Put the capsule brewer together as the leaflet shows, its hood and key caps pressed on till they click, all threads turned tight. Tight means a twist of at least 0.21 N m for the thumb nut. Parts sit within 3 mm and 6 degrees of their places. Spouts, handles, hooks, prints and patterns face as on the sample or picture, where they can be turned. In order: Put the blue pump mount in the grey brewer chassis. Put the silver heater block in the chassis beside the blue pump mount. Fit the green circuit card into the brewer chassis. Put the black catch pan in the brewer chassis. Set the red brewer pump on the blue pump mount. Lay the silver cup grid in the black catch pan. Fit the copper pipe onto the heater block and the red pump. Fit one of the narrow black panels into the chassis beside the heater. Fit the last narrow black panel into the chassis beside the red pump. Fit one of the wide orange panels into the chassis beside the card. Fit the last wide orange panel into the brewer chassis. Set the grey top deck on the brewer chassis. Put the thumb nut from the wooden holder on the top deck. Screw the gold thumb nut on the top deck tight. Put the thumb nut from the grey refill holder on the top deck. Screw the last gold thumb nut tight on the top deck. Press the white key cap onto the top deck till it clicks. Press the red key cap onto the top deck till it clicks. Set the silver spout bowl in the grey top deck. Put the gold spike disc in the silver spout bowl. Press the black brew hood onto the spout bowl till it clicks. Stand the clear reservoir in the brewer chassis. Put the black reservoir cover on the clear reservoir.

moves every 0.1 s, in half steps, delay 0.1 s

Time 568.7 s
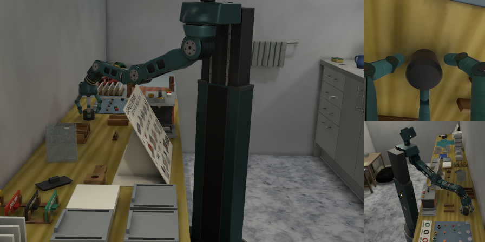C516 R390642795500600500595500468072t500456653i539522653m461522652e459584749

Rt500506500i495497500m504497500
Rt500506500i495497500m504497500
Rt500506500i495497500m504497500
Rt500506500i495497500m504497500
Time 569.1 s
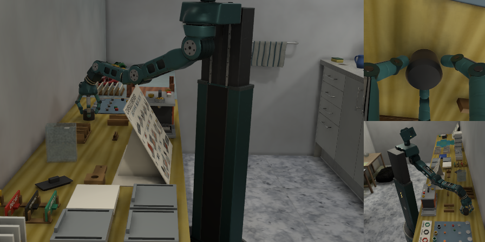C516 R390642795500600500595500468059t500463653i533519653m466519653e459584749

Rt500501500i499500500m504497500
Rt500511497i487493496m512493496
Rt500521491i475485488m525486489
Rt500529487i465480481m534481482
hold
